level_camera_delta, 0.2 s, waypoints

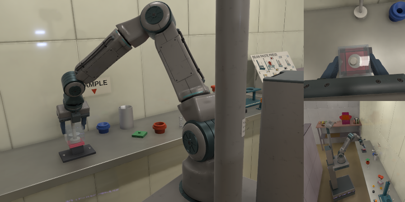R -333 310 872, -26 87 43, 85 0 52, 66. Base. Camera 423, -1 24 97, 100 6 0

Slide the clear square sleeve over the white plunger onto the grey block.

R500514499500500500497 B500500500
